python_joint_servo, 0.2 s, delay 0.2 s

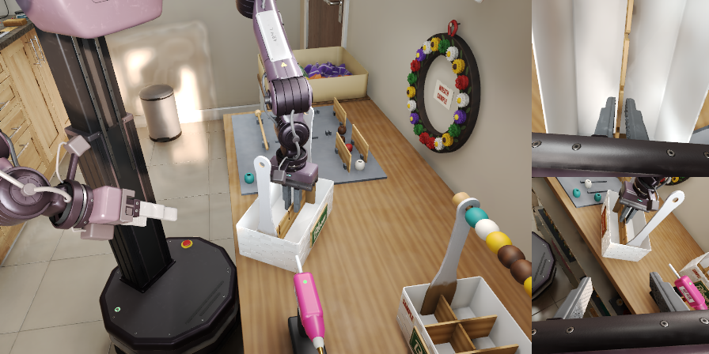R joints 64 83 -100 98 -25 35 3, 438 -297 239, 25 74 -63, 89 9 46, 74. L joints 66 -3 -116 40 -57 2 -125, 521 32 59, 0 1 -100, -99 -11 0, 12. Torso joints 888. Base. Camera 874 -604 656, -46 68 -57, 85 53 -5
right.servo_j([1.117, 1.443, -1.737, 1.707, -0.444, 0.611, 0.056])
right.gripper.move(0.074)
left.servo_j([1.161, -0.047, -2.022, 0.701, -0.989, 0.030, -2.179])
left.gripper.move(0.012)
torso.move(0.888)
base.move(0.000, 0.000, 0.000)

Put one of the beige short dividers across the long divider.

right.servo_j([1.117, 1.445, -1.737, 1.710, -0.444, 0.610, 0.056])
left.servo_j([1.174, -0.033, -2.015, 0.732, -0.997, 0.021, -2.169])
left.gripper.move(0.016)
